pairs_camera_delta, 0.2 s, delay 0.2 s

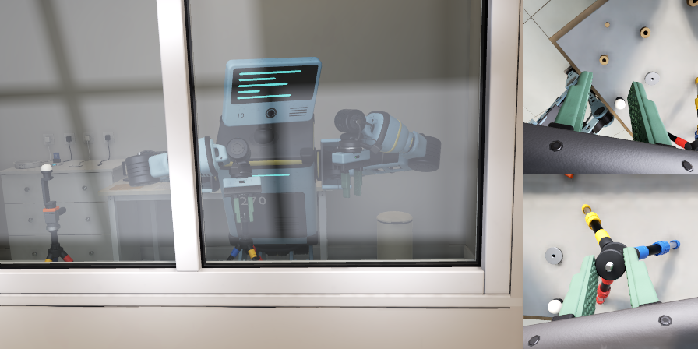R -50 131 1646, 9 97 -23, -99 7 -11, 26. L 265 52 1636, 6 99 16, -81 14 -57, 36. Base. Camera 643, -4 -98 -17

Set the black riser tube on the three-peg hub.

R: position x=+0 y=+1 z=+0 grip=+14 | L: position x=+0 y=+0 z=+0 | base forward=+0 left=+0 turn_left=+0.0
